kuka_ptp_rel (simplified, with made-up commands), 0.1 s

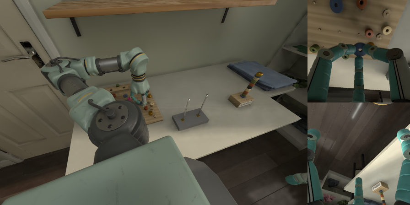R joints 116 18 -102 100 -97 99 138, 451 -34 227, 0 0 -100, 0 100 0, 142, tips 0 -82 147, 71 41 147, -71 41 147. L joints 98 120 -95 134 -130 116 8, 162 512 99, 0 0 -100, 84 55 0, 17, tips 0 18 146, 14 -7 145, -15 -8 145. Torso joints 255. Base. Head 67 46. Camera 54 77 552, 27 64 -72, 92 -38 0

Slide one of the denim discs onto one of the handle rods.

R: PTP_REL {A1 0.02, A2 0.03, A3 0.02, A4 0.07, A5 0.00, A6 0.00, A7 0.05}
L: PTP_REL {A1 -0.05, A2 -3.94, A3 2.78, A4 -0.50, A5 0.74, A6 2.74, A7 2.02}
L: GRIP(2.3)
